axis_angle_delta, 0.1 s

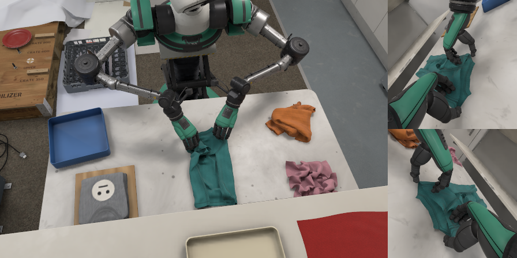R 542 -83 18, 1 0 -100, 82 57 1, 40, tips 15 19 124, 21 74 125, 4 74 125, -13 75 122, -27 77 109. L 522 56 25, -1 1 -100, -77 64 1, 40, tips 15 -19 124, 21 -74 126, 4 -74 126, -13 -75 122, -28 -76 110. Base. Camera 1155 -195 1093, -52 11 -85, 18 98 2

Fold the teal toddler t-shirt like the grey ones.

right position: 0.0 -0.1 -0.3; rotation: -0.49 0.87 -0.08 0.4; gripper: 4.0; thumb: 0.0 0.0 0.0; index: 0.1 0.1 0.0; middle: 0.0 0.0 0.0; ring: 0.0 0.0 0.0; little: 0.0 0.0 0.0
left position: 0.0 0.0 -0.2; gripper: 4.0; thumb: 0.0 0.0 0.1; index: 0.0 0.0 0.0; middle: 0.0 0.0 0.0; ring: 0.0 0.0 0.0; little: 0.0 0.0 0.0
